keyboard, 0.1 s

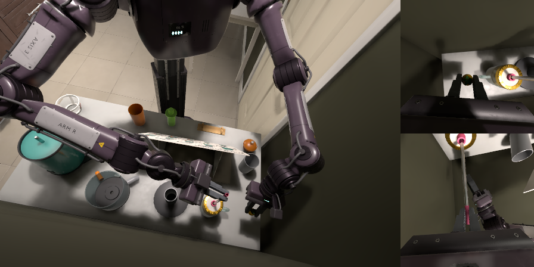R 127 537 90, 86 42 -27, 30 0 95, 8. L 258 667 60, -14 91 -38, -94 0 34, 24. Base. Camera 1606, 10 88 47, 99 -11 0

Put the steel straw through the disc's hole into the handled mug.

R> f7 x8 L> x23
